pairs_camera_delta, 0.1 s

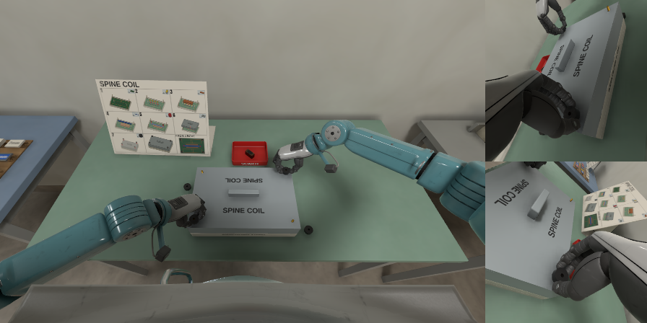R 151 29 680, 1 60 80, -96 -23 19, 19, tips 14 27 124, 24 61 126, 6 62 125. L -144 169 575, -1 60 80, -64 61 -46, 19, tips 15 -29 124, 25 -63 126, 7 -63 125. Base. Head 0 53. Camera 668, 0 -60 -80

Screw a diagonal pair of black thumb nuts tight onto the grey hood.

R: position x=+0 y=+1 z=+0 rotation rx=+0.5 ry=+12.1 rz=+17.2 grip=-15 thumb thumb_x=+4 thumb_y=+16 thumb_z=-4 index index_x=-2 index_y=-10 index_z=-3 middle middle_x=+0 middle_y=-8 middle_z=-3 | L: position x=+0 y=+1 z=-1 rotation rx=-0.5 ry=+12.9 rz=+16.6 grip=-15 thumb thumb_x=+1 thumb_y=-15 thumb_z=-5 index index_x=-2 index_y=+8 index_z=-2 middle middle_x=+0 middle_y=+7 middle_z=-2 | base forward=+0 left=+0 turn_left=+0.0
